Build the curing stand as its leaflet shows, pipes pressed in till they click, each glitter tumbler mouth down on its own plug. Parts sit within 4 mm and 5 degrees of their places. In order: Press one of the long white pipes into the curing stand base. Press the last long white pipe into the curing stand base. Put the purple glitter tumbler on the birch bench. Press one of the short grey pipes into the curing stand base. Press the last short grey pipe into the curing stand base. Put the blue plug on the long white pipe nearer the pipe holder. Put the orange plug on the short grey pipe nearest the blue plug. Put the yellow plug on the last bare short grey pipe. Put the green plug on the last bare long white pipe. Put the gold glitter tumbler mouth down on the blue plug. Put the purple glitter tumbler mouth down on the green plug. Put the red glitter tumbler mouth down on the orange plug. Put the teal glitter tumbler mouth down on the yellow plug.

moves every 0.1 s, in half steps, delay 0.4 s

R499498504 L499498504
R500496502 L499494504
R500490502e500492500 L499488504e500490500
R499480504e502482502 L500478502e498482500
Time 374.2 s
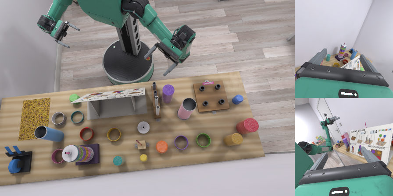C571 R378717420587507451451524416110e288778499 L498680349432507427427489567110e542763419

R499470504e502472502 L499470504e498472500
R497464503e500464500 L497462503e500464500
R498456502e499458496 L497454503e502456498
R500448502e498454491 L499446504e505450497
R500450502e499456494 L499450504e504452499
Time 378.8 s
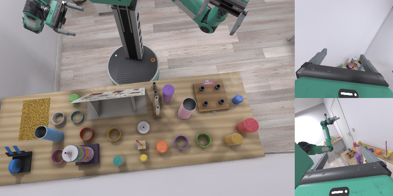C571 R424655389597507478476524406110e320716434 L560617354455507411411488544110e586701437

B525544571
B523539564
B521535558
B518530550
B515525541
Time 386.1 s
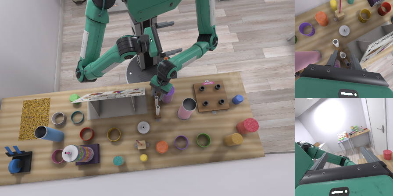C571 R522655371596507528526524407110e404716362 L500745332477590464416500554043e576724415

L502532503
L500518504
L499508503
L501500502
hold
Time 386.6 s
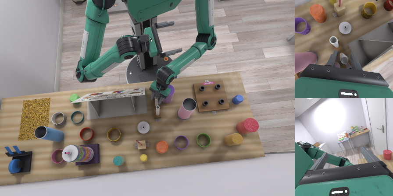C571 R522655371596507528526524407110e404716362 L500758331477590464416500554043e575727418

L502496503500500500460
L502498503500500500460
L501498502500500500468
hold
R501500502500500500460 L499496503e494504501
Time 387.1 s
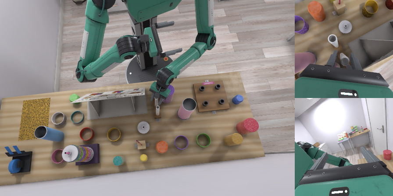C571 R522655371596507528526524407110e404716362 L500761331477590464416500554043e575727419

R500506496498504504460 L499480503
R497514488495508510460 L502458503
R496526474492512517460 L509436504498498501500
R494536464490518522475 L519426504500494500500
R491540459489520528500 L555440508500486500500
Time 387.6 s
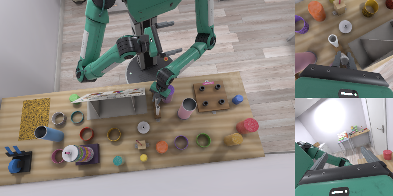C571 R522656371596508528526524406097e403716362 L500761332477590464416500554020e574728419

R490542457489520528500 L588464513500478500500e545502524
R491542456492520529500 L607486516500472500500e550510539
R490544454492520529500 L612496517500470500500e553508543
R487544456495520529500 L609500517500470500500
R484546456496520531500 L608502515501470497500
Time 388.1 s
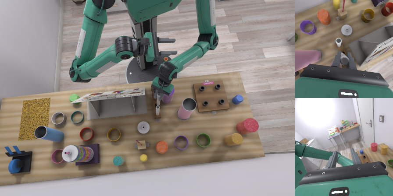C571 R520664362595526514509520402044e398709359 L506746332479590462413500549020e579725417

R486548455496520531500 L608502515501470497500
R487550456497520530500 L609500517500470500500
R485552457500518531500 L610502518500470500500e543502546
R485554457501518532500 L609500517500470500500e536500543
R482558457503518531500 L609500517500470500500
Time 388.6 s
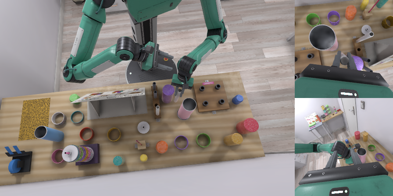C571 R516678348584554493484512402044e395701354 L538744336492590458402500520020e597727431

R482564457505518530500 L609500517500470500500
R482570457507520531500 L609500517499470498500
R482576457507520531500 L609500517501470497500
R482584459508518528500 L606500519502472499500
R481590462510516527500 L600500518500474500500
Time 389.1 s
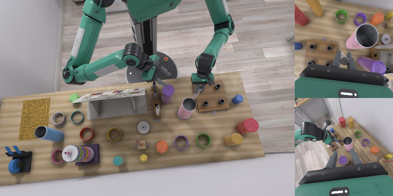C571 R513692336565574481466506406044e397698351 L566745340502590457400499494020e606726442

R483594468509514522500 L577500513500478500500e515496521
R487598475509512518500 L553500509500484500500e506498510
R489598483507508515500 L525498506
R493594488504506510500
R496572493
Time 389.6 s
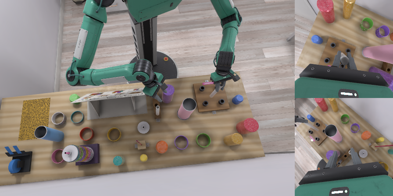C571 R507717323536591480448501415044e402701350 L598745345515590459406500465020e616723453

R497546499501500502500
R499522503
hold
hold
R498496501
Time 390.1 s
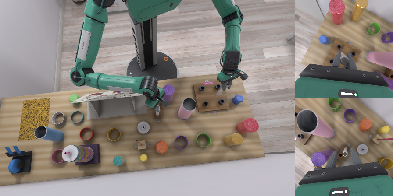C571 R505742318526595482443500418044e403706353 L603745346517590460408500461020e617723454

hold
hold
R499496503
L497498502
R499496503
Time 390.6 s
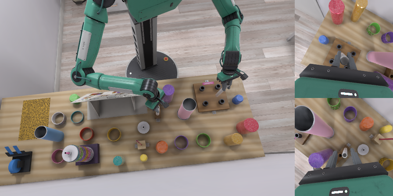C571 R505743318525595483443500418044e403707354 L603745346517590460408500461020e617723454

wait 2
R499498503
L508500497
L522500486
L535504476
L544510468
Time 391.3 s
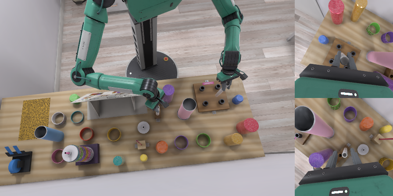C571 R505743318525595483443500418044e403707353 L603745346517590460408500461020e617723454

L539516471
L523522484
L510524494
L503520501
L499516503
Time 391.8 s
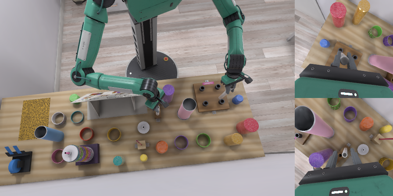C571 R505743319525595483443500418044e403707353 L610747341517590461408500461020e618721451

L499512503
L499508503
hold
hold
hold
